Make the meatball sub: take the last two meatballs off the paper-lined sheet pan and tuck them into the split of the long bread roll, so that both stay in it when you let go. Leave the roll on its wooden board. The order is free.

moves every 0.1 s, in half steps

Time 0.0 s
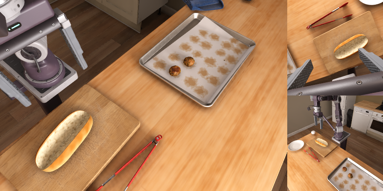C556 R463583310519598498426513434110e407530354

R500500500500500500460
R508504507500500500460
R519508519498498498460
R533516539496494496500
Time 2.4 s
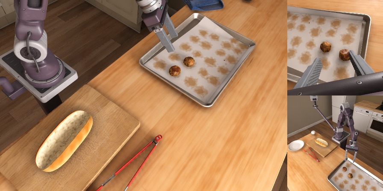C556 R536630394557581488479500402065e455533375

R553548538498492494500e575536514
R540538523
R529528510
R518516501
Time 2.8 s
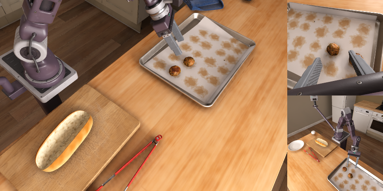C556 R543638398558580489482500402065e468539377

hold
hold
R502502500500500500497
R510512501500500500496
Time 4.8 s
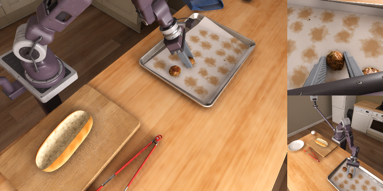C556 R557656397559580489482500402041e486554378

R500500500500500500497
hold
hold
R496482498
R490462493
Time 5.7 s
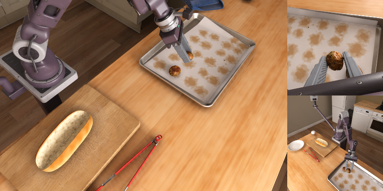C556 R550641389559580490480502402038e473542372

R433458425508504503500
R430468421508506505500
R428476420510506507500
R426480420509506509500
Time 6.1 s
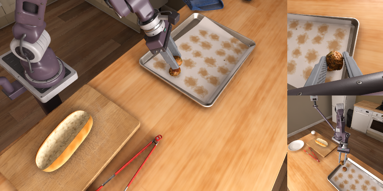C556 R537634375557582493478507403038e456533362

R424486418509506511500
R424490420511506511500
R420494420511506513500
R416498420511508515500e440490498
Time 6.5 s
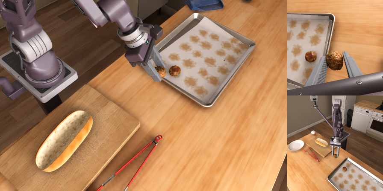C556 R519630356550586498472514405038e440529357

R416498420509508515500e453492511
R416500422509508517500
R413502423507508519500
R413502423505508518500
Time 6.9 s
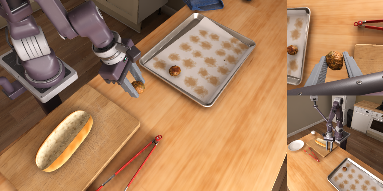C556 R502629339541591501466517408038e431527360

R411502423503508518500
R411502425501508518500
R411504425499508520500
R409506425497510520500
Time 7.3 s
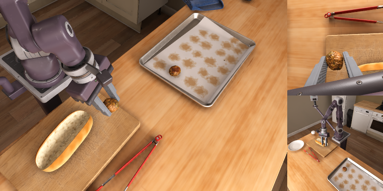C556 R484629323530595501459513410038e429527359

R409508429495510518500
R409508431493508516500
R422508444493506512500
R437510459493504510500e505500492
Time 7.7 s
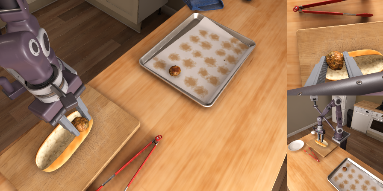C556 R466630309521598496453506412038e428527356

R446510464495504510500e508500495
R441510464495504510500e509502491
R436514465495504508500
R444516472
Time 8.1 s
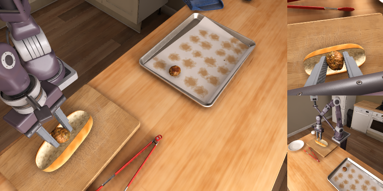C556 R456632303517598493451502413038e429528354

R459512481
R475508490
hold
hold
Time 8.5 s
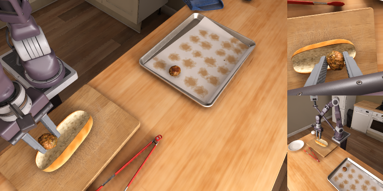C556 R448634300516598492450501413038e429528352

hold
R502512500
R504528498
R506540498
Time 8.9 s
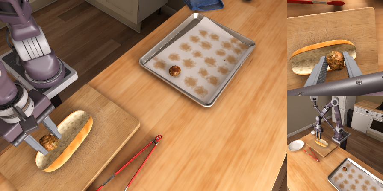C556 R449637299515599492450500413038e430528350

R504546500
R502538500
R500524500
R500512500
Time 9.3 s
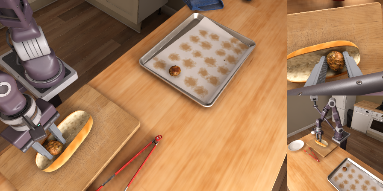C556 R449645299515599492450501413038e433530344

hold
hold
R500500500500500500514
hold
hold
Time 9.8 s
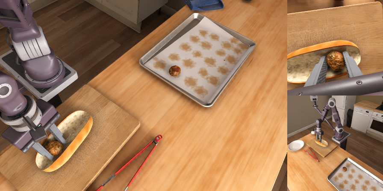C556 R449646299515599492450500413038e433530343

hold
hold
hold
hold
hold
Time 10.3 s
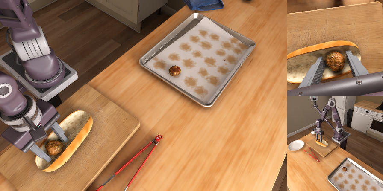C556 R449646299515599492450500413052e433530343

R500486500500500500511
R500470502
R506450504
R515436509500498500500
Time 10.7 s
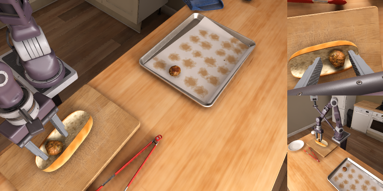C556 R450639300515598491450500413063e431529349

R533448520502496498500
R550466530504494496500
R564474535504492496500
R579482546504490496500
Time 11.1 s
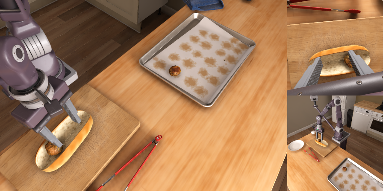C556 R459630306517598494454502411063e428527356

R590490557504488494500
R595496565503488490500
R595500569501486488500
R591504573501484488500
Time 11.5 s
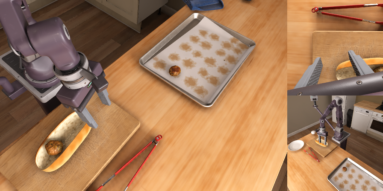C556 R481629321522597497464505407063e430527358

R591506575501484488500
R591510577499484486500
R586510579497484484500e525502510
R584512580495484484500
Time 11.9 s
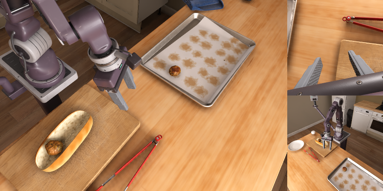C556 R497631335530595498473506404063e434528359

R588514587495484484500
R584514586493486483500
R578514586493486483500
R574516588493486483500
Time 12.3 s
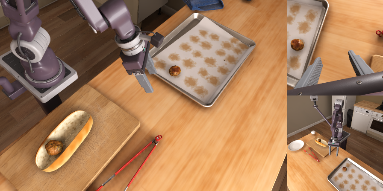C556 R517635356541591497486503401063e444529362

R568518589495488484500
R564520591495490484500
R560518591497490486500
R548520582499490488500
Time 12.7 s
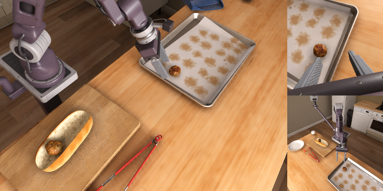C556 R529640375550586497494500400063e457533361

R537522569499494492500
R524516550
R512512531500498498500
R505506514
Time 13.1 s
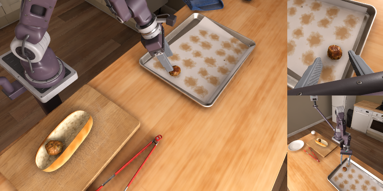C556 R534644384553585498496500400063e465537364

hold
hold
hold
R506510498500500500497
R514520499500500500496
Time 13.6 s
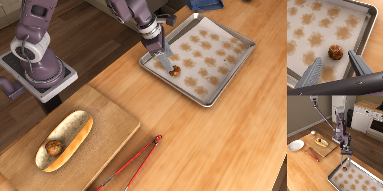C556 R534645384553585498496500400063e467538364

R520532497
R526542498
R526540500500500500497
R520532497
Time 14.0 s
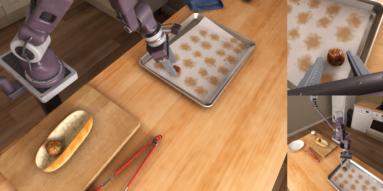C556 R539653384553585498496500400056e476544361

R514522497500500498497
R508514499
R504506500500500500497
hold
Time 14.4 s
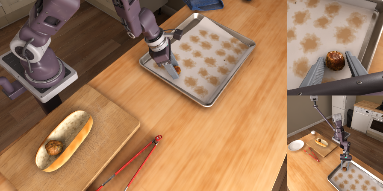C556 R542656384553585498496500400050e480548360

R500500502500500500497
hold
R500500500500500500497
hold
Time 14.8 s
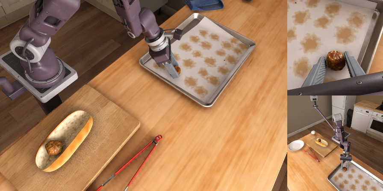C556 R542656384553585498496500400044e480548360

R500500500500500500497
hold
R500500500500500500497
hold
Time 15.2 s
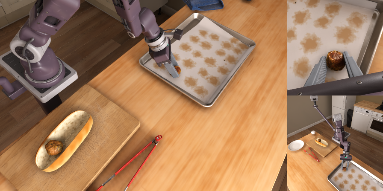C556 R542656384553585498496500400039e480548360

hold
R498482498
R494462496
R483440481504502500497
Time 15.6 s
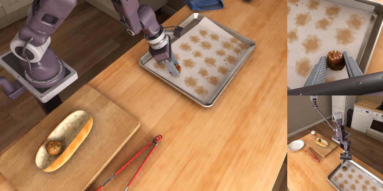C556 R541653383553585498496500400039e477544361

R471426462506506500496
R456430445506508502500
R445440432508510505500
R435454423510512507500
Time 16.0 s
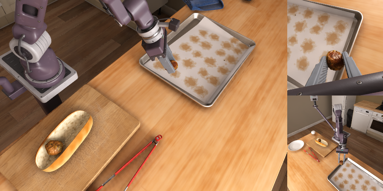C556 R532637372552586499490505401036e457533359

R432466419509512509500
R428476418511512513500
R424482416511514515500
R420490418509514517500
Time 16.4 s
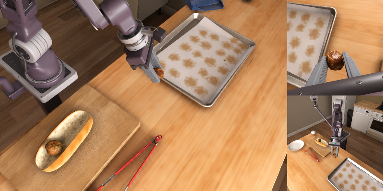C556 R520631357546589502483512402036e441529360

R416494418509514521500
R414498421508516523500
R412500421506516525500
R409502423504514526500
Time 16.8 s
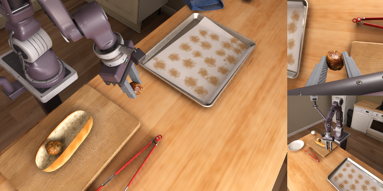C556 R500629338533594504469515406036e434528359

R409504427502514528500
R430504447500512522500
R452504466499508514500
R464504475499506512500e510500505
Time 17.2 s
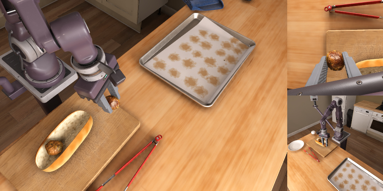C556 R485629327519598504460511409036e433528358

R468504478499504510500e517500509
R468504478497504510500e519502511
R462504475497506510500e519502511
R438508465497508514500e525502514
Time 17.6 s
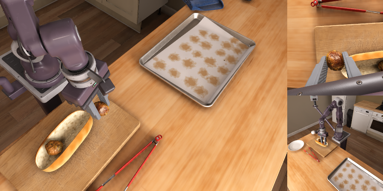C556 R478630322513599502456508411036e436528360

R417514458495508518500e533504514
R416516464495506516500e529504510
R428516475495504512500e522504504
R447516486497502508500e514502501
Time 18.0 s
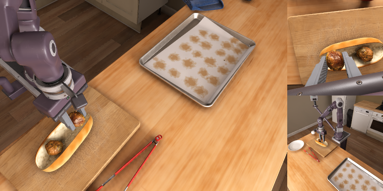C556 R461633314504600499451502413036e440528362

R466512494e510502499
R484506497
hold
hold
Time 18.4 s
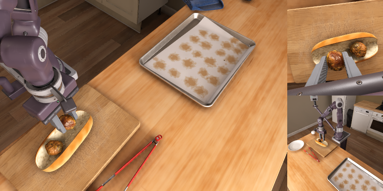C556 R457634313503600499451500413036e441529361

hold
R500514500
R500528500
R502542502
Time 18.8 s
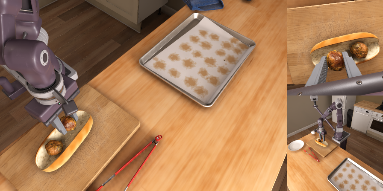C556 R457637313502600499451500413036e445529360

R502546502
R500538500
R500524500
R500510500
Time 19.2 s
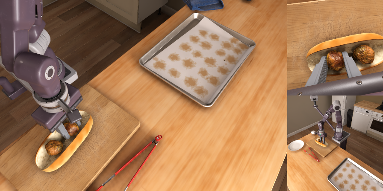C556 R457645314502600499451500413036e451532356

hold
R500500500
hold
R500500500500500500517
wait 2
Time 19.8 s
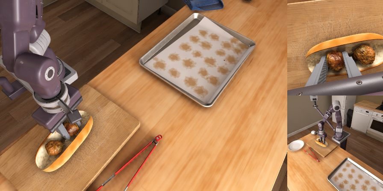C556 R457646314502600499451500413036e451532356

hold
hold
hold
hold
R500498500
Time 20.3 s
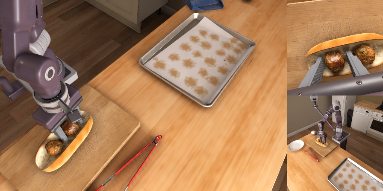C556 R457646314502600499451500413053e451532356

R500496500
R500486500
R500472500
R500452500e466488530
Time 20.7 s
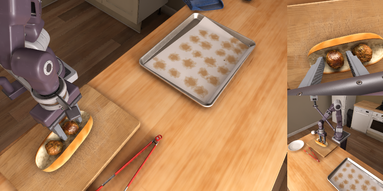C556 R457642314502600499451500413053e449531358

R500436500e463488539
R498434500e483494545
R496436504502502502500e556516560
R498440502e616540565
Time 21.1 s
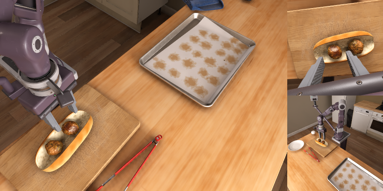C556 R456627314502600499450500413053e448530368

R504444500500500500500e599540547
R504456500e554526524
R502470500500498500500e527514510
R500484500e516508503
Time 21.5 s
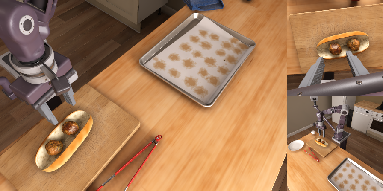C556 R457618314502600499451500413053e462536375

R500494498e508504501
hold
hold
hold
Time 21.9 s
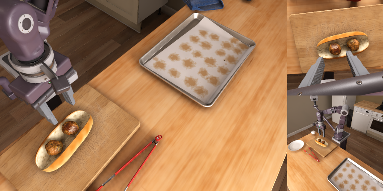C556 R457618314502600499451500413053e463537375

hold
hold
hold
hold
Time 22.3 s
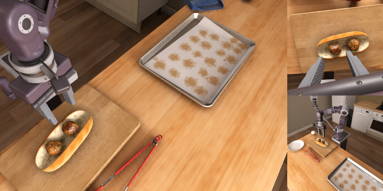C556 R457618314502600499451500413053e463537375

hold
